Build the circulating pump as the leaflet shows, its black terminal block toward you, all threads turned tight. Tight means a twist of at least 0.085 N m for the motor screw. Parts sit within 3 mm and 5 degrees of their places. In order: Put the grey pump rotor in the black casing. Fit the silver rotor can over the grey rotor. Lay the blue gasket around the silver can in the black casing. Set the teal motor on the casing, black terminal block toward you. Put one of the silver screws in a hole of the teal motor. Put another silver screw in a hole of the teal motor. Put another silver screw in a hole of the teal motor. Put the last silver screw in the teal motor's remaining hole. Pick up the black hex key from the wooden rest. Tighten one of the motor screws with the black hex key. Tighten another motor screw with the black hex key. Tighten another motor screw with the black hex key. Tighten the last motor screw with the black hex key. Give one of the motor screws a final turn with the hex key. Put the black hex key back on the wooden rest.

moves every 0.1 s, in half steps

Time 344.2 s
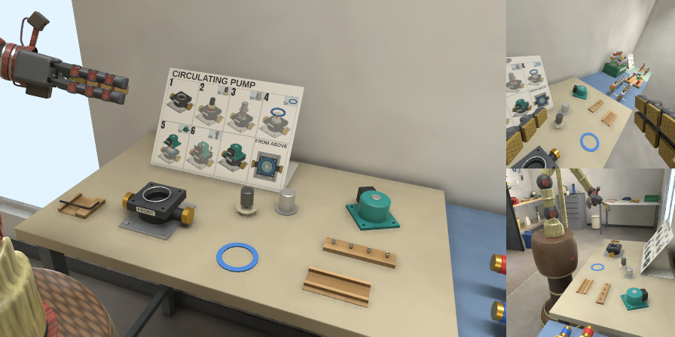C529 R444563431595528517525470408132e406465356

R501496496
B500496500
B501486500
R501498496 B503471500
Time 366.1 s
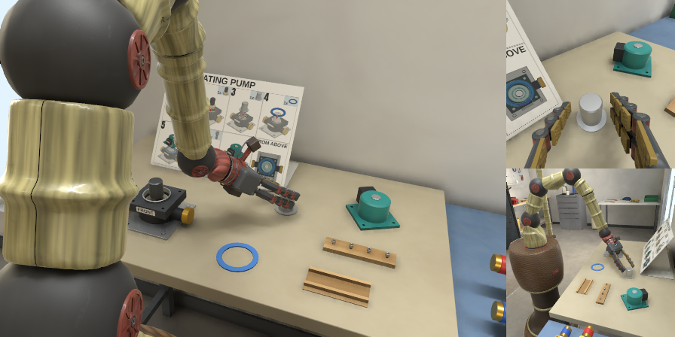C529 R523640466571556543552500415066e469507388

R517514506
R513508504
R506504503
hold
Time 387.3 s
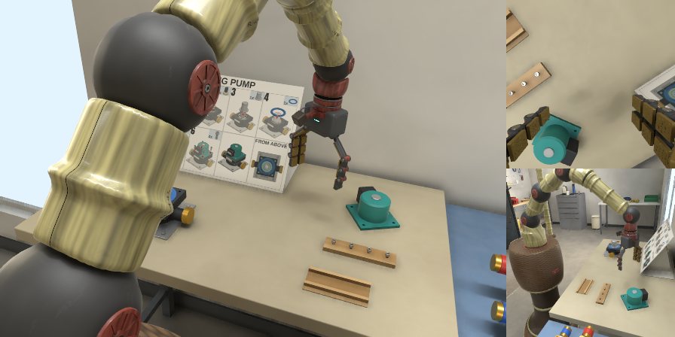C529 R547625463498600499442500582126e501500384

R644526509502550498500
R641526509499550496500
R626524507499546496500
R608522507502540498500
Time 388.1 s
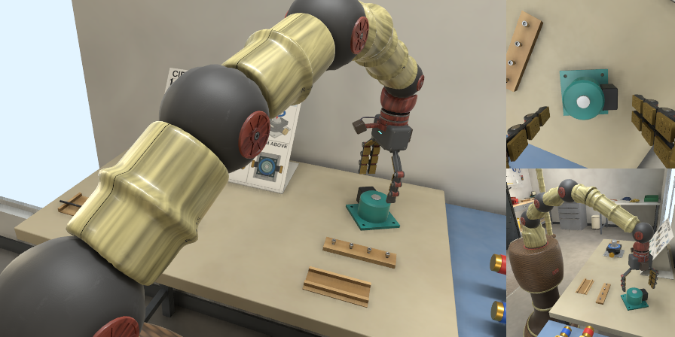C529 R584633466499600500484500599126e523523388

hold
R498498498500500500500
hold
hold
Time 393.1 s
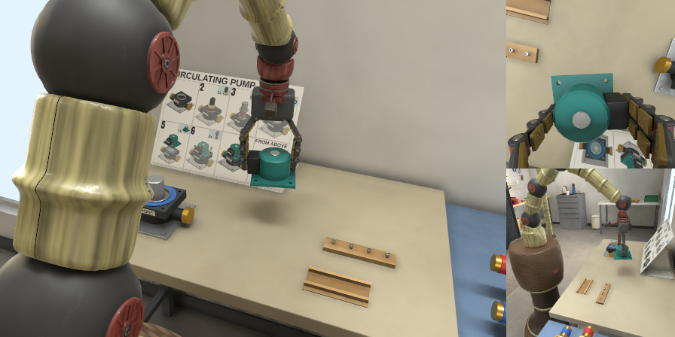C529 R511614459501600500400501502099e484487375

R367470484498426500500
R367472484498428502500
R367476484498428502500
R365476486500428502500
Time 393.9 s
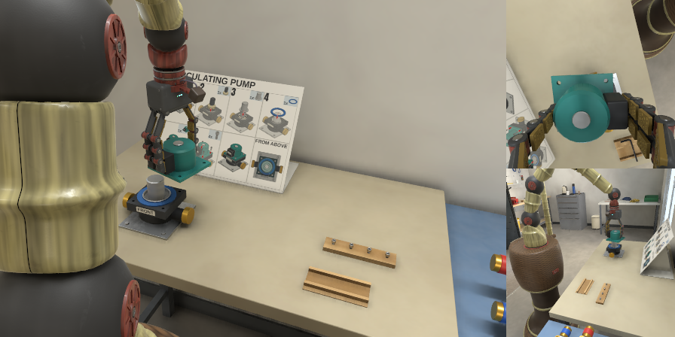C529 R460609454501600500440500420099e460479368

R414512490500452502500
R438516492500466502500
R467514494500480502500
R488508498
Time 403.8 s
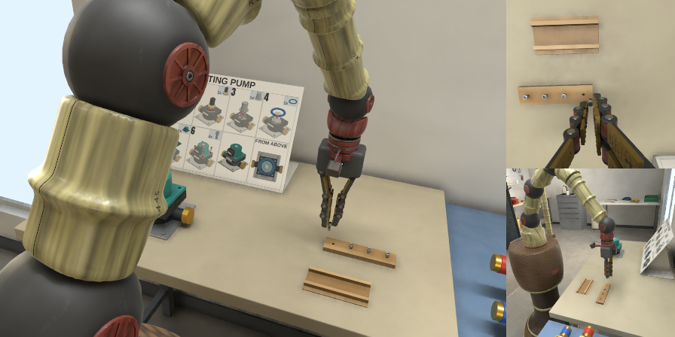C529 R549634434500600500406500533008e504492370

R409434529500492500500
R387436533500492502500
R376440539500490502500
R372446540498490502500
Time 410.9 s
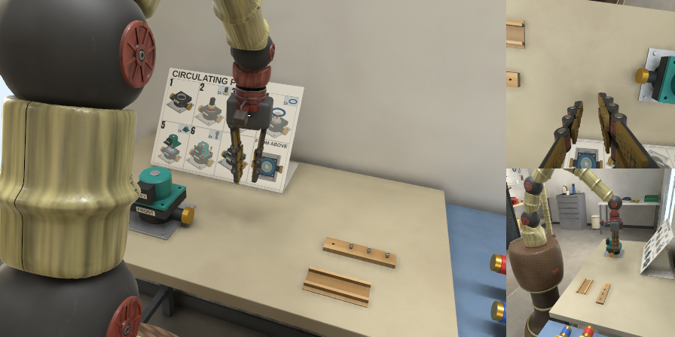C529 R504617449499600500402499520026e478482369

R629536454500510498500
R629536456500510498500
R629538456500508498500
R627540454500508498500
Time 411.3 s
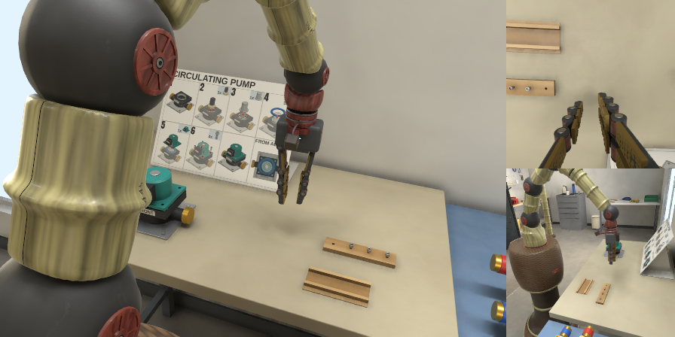C529 R530625440499600500404499526026e491486369

R627540456499510496500
R625540457499510496500
R614538460500508498500
R598534464500506498500
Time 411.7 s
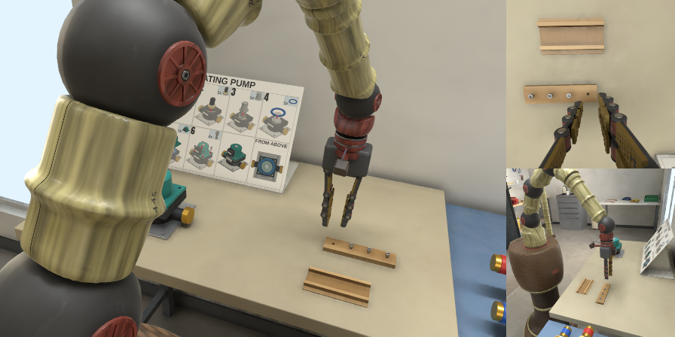C529 R554634432499600500405499533026e505493369

R571524474500504498500
R546514484502504498500
R521504491
hold
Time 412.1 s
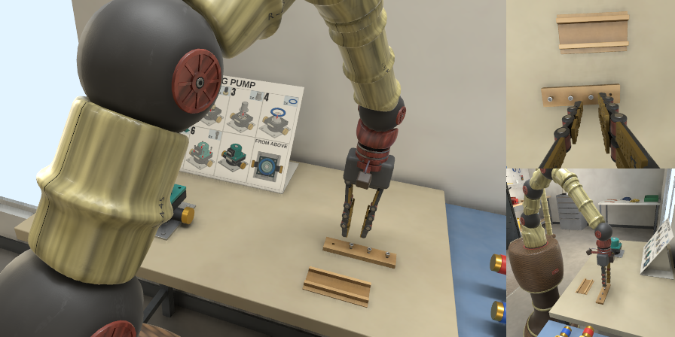C529 R562637429499600500406499535026e511496368

hold
hold
hold
hold
R500502498500500498494
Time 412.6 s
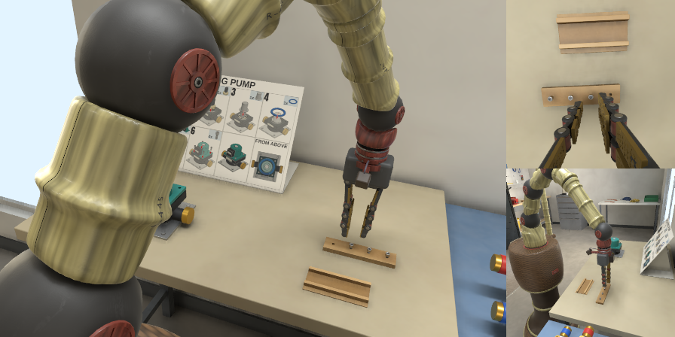C529 R562637429500600500406500535026e511496369

R500510498
R498522498
R498528498
R498530498
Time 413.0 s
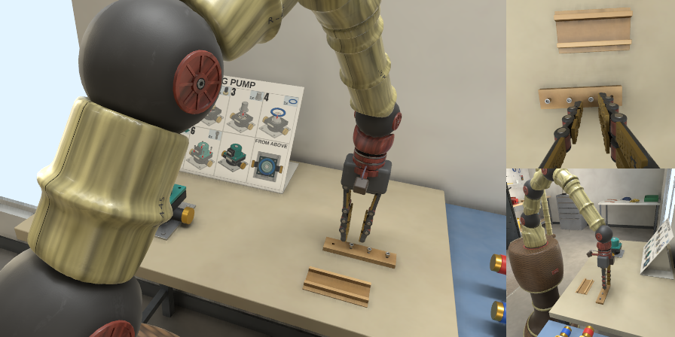C529 R562641429500600500406500535025e512498370

R500524498
R500516498
R500508498
hold
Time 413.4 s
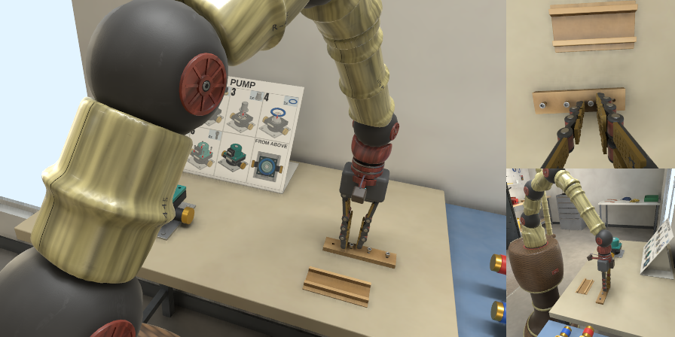C529 R562645429500600500406500535020e513501372

hold
hold
R500496498500500500480
hold
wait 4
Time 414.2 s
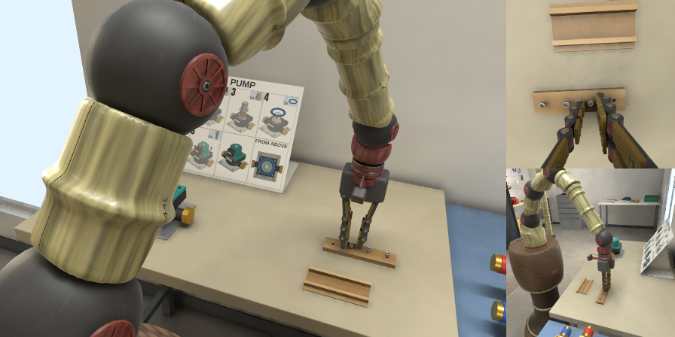C529 R562645429501600500406500535019e513501372

hold
hold
hold
hold
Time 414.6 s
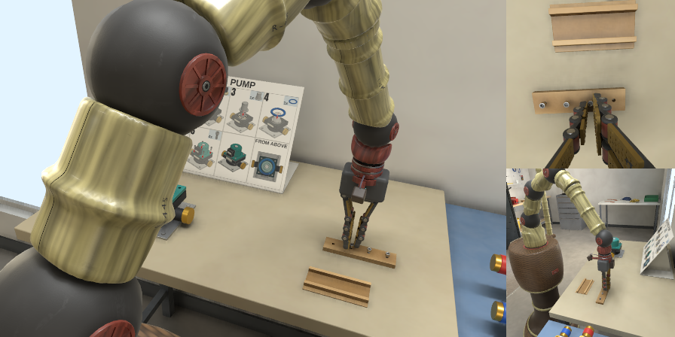C529 R562645429501600500406500535008e513501372

hold
hold
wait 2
R500492498
R500486498
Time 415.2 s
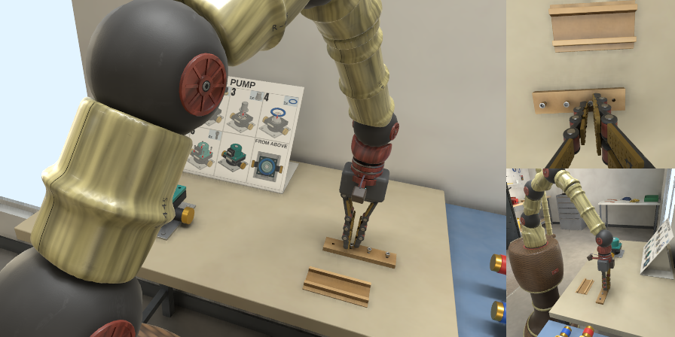C529 R562645429500600500406500535008e513501372

R500476498
R497468496
R492458499500502500500
R482450502500506502500
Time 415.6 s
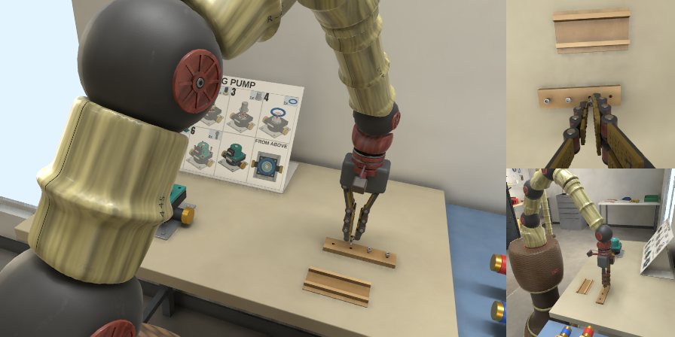C529 R561638429501600500407501536008e511498370

R461444509500516502500
R438442517498526502500
R409442527498534500500
R387446533500540500500
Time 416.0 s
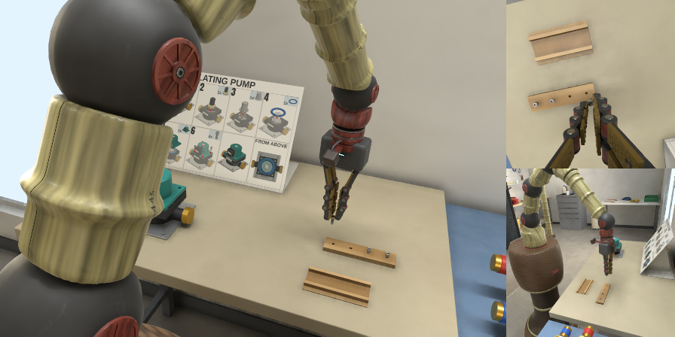C529 R547628434501600499415501553008e502490368

R374454537500544502500
R370458540500546502500
R368464540500548502500
R368466540501548504500
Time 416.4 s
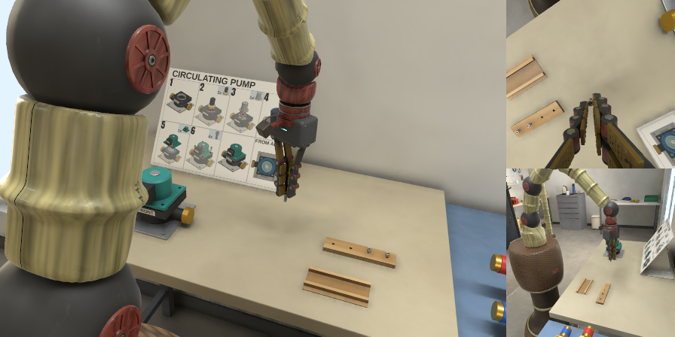C529 R521620442501600499436501577008e488484367

R368470538501546504500
R368470540501546504500
R366474540500546502500
R366476540500546502500
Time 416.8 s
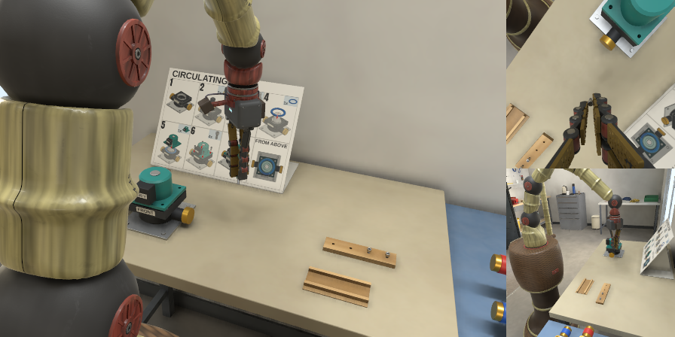C529 R494615451501600499464501593008e476482369

R366484540502546502500
R370490540503546504500
R384504534501542504500
R405518527501534504500
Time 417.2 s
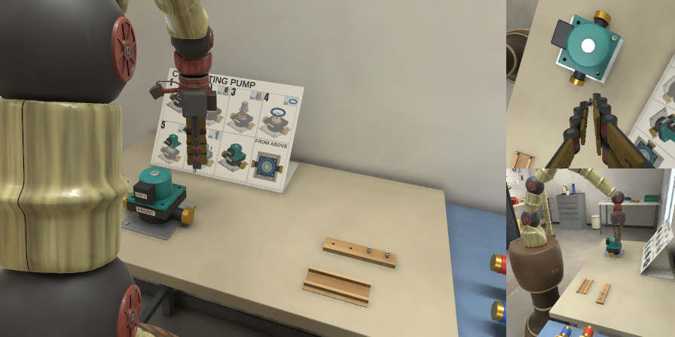C529 R469614459501600499494501600008e465483372

R434534519500524502500
R459542512502516502500
R482544504502508502500
R496538499
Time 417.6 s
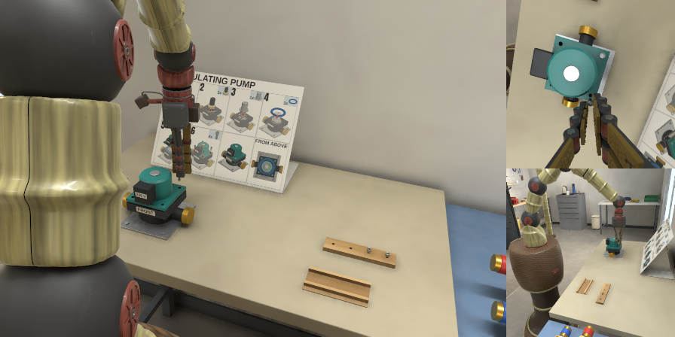C529 R462623462500600500503500600008e461488378

R502526498
R502514498
R500506498500500500500
hold
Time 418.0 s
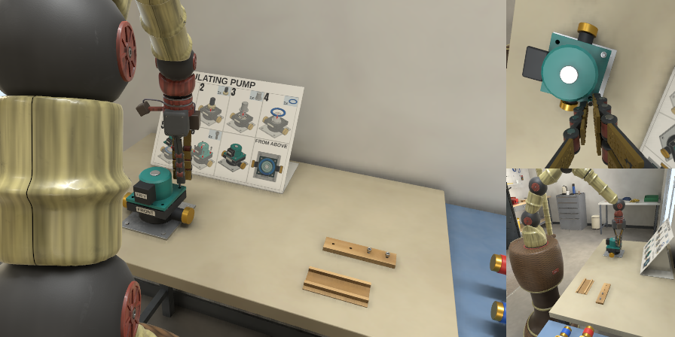C529 R462626462500600500503500600008e461490380

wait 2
R501498496
R501500496
R499504496
R500506498
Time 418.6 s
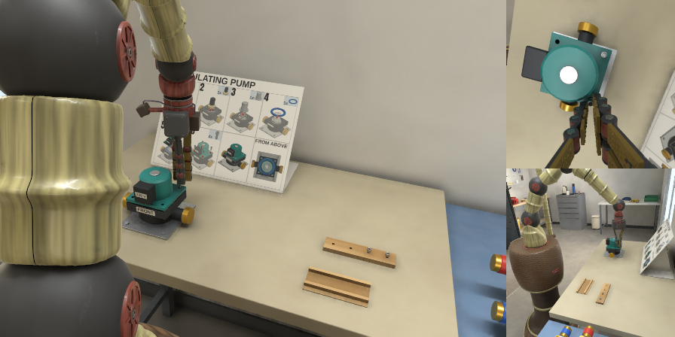C529 R462627462500600500503500600008e461490380

R500504498
R500502498
hold
hold
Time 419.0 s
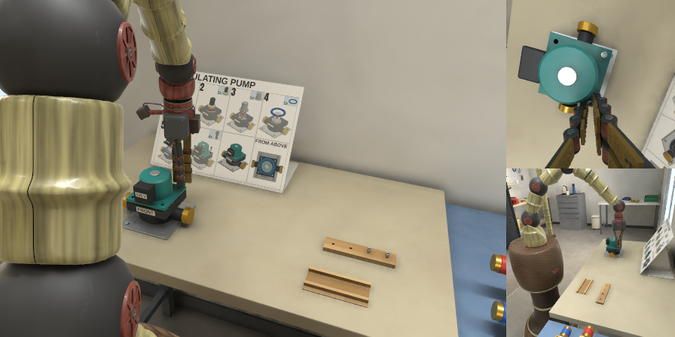C529 R462629462500600500503500600008e461491381

hold
R501500496
R501504496
R502506498
R500502498
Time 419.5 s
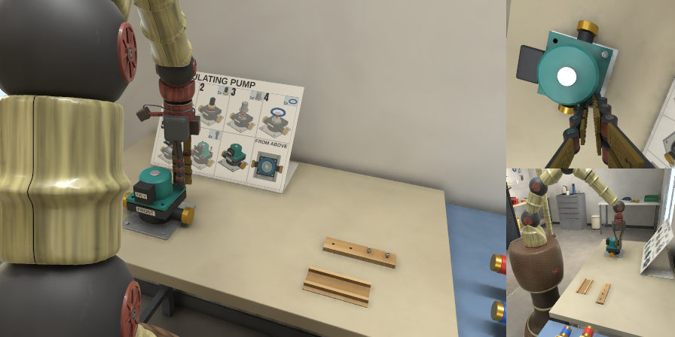C529 R462630462500600500503500600008e461491382

hold
hold
R501498496500500500510
R501498496500500500507
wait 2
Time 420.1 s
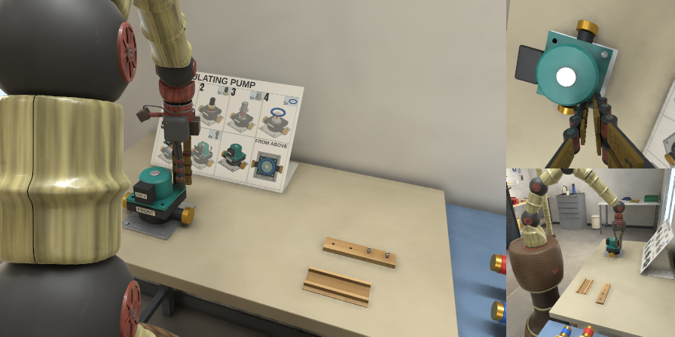C529 R462630462500600500503500600008e461491382

hold
hold
hold
hold
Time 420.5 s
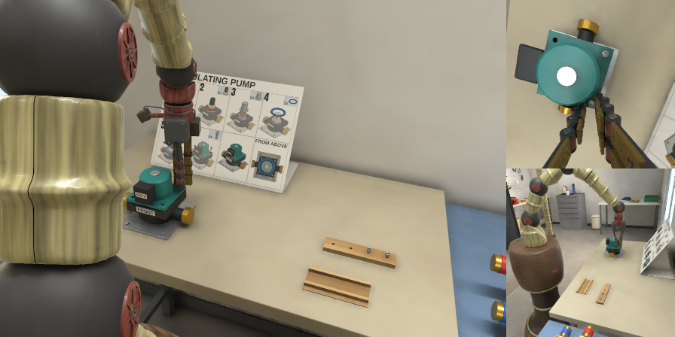C529 R462630462500600500503500600015e461492382

R500494498
hold
hold
hold
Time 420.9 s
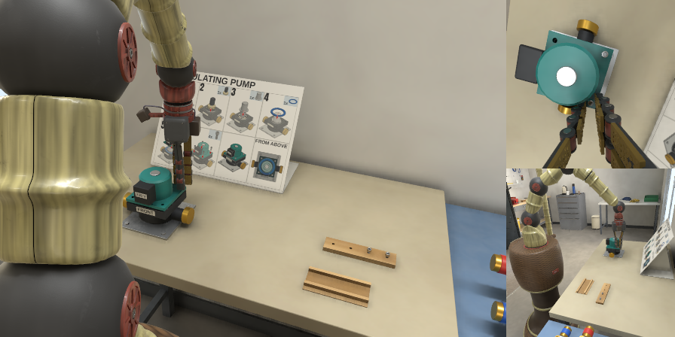C529 R462630462500600500503500600015e461491382

R500490498
R499484496
R499472496
R501464496
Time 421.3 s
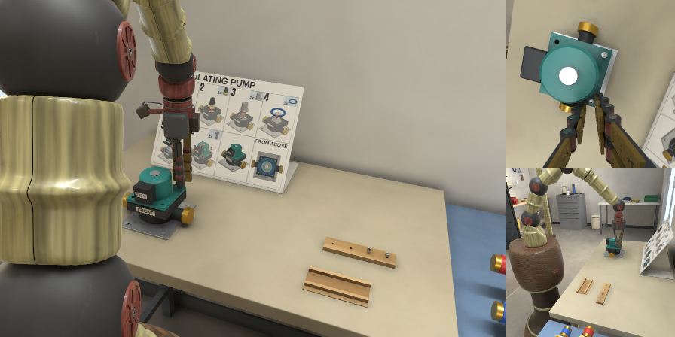C529 R462628462500600500503500600015e461490380

R505452495
R511450492500496500511
R531452488500490500500
R556462478500482498500
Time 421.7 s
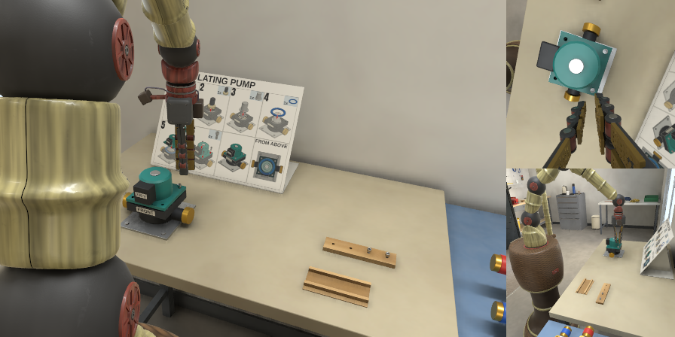C529 R466618460500600500499500600015e462486376

R586476468499472496500
R607490459501464496500
R621506453501460496500
R627514452501460496500
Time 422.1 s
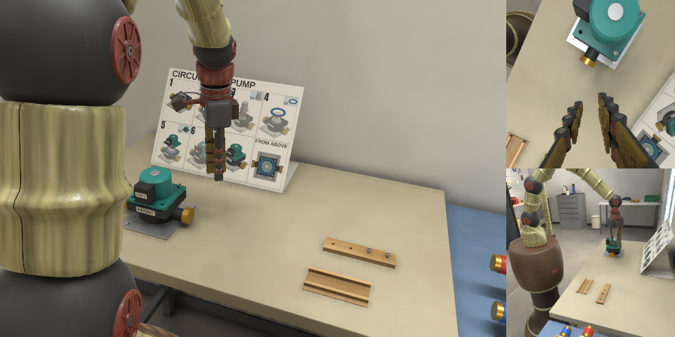C529 R487617452502600501474499597026e470483370

R627520452499458496500
R627522452501458494500
R629524452501458494500
R628524450501458494500
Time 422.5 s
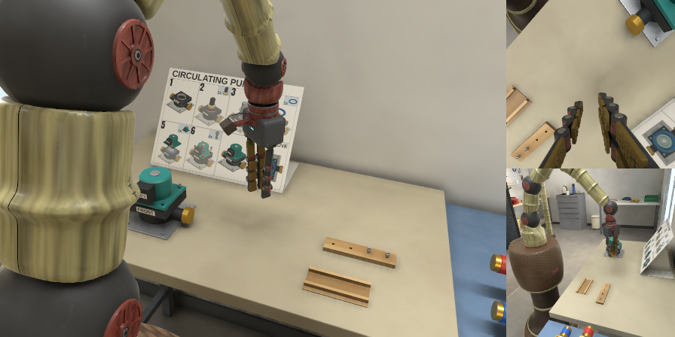C529 R509622444503600503451499587026e481483367

R628526450501458496500
R627528452503458495500
R627530452503458495500
R627528454503458494500
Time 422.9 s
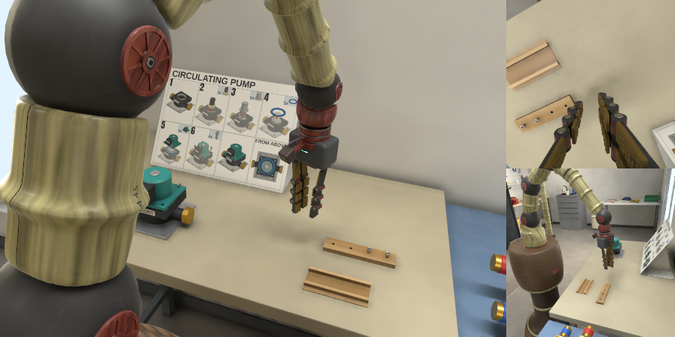C529 R538629434503600506425499566026e493486365

R629528452503458494500
R625528455503460495500
R613528456501464496500
R598524464501468496500
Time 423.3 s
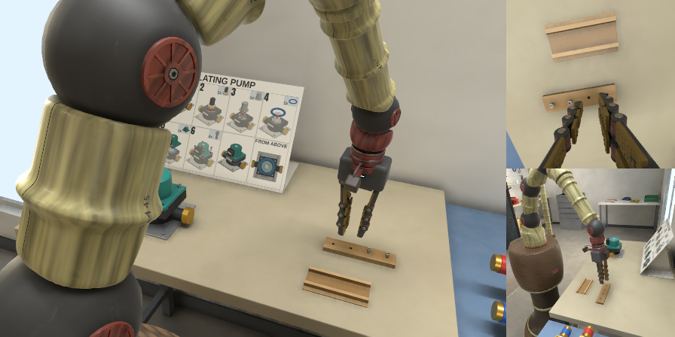C529 R562635425503600508410499544026e507491363

R569516474501476496500
R544508482502484498500
R521502491
hold
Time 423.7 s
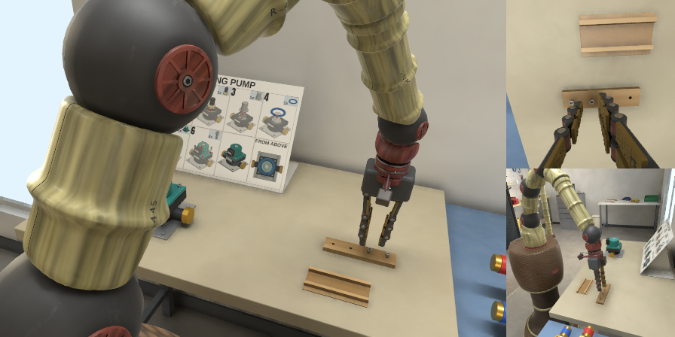C529 R570637422503599510406499534026e514494361

Re508496513
hold
hold
hold
hold
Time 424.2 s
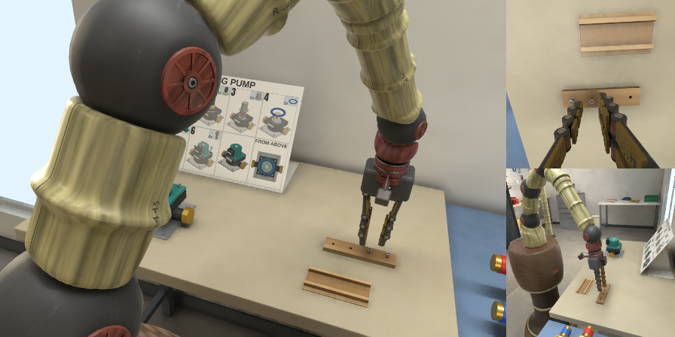C529 R570637422503599510406500535026e514494362

hold
R496496499
hold
hold
hold
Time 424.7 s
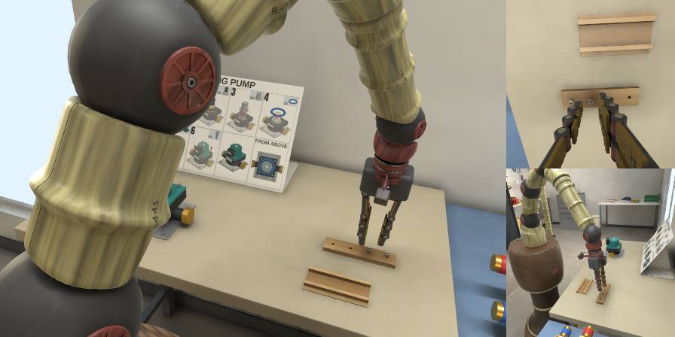C529 R570637422503599510406500535026e514494362

R500504498500500500494
R500510498
R498522498
R498526498
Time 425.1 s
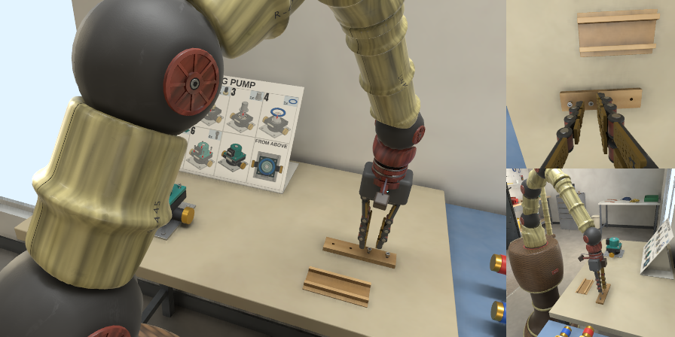C529 R570640422503600509406500535020e515495363

R498530498
R500524498
R498516498
R498508498
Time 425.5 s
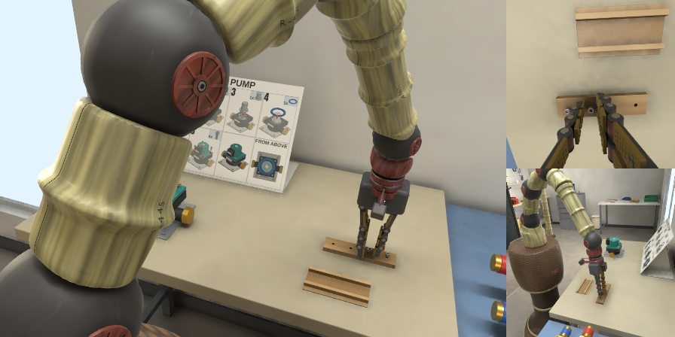C529 R570645422503599510406500535020e516498365

hold
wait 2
R500496498500500500480
hold
hold
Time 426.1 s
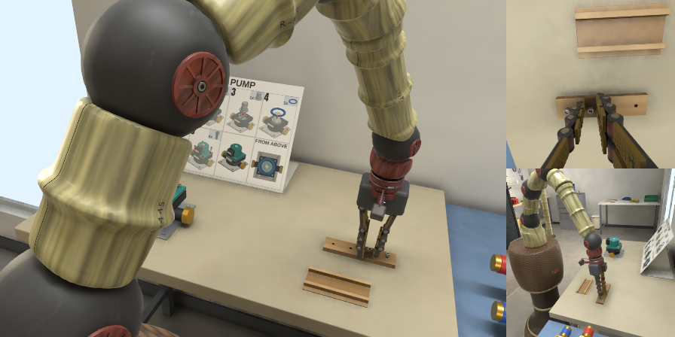C529 R570645422503599509406500535017e516498365

hold
hold
hold
hold
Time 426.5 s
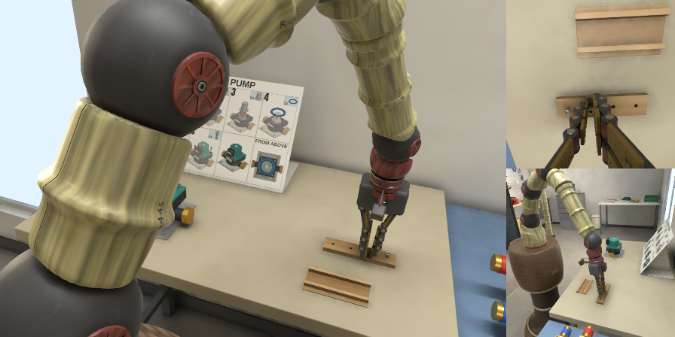C529 R570645422503599509406500535008e516498365

hold
hold
hold
R500494498
R500488498
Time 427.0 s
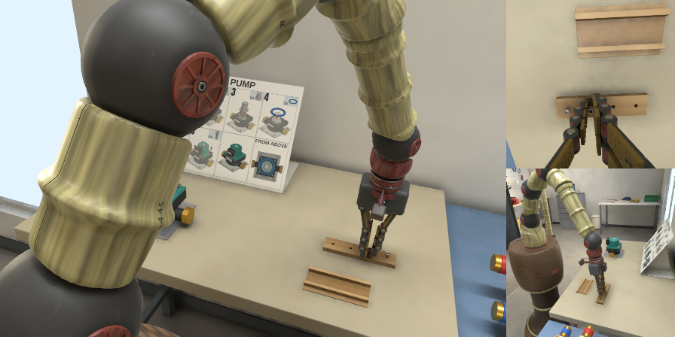C529 R570645422503600509406500535008e516498365

R500476498
R498466498
R492458499500496500500
R482452500500492500500
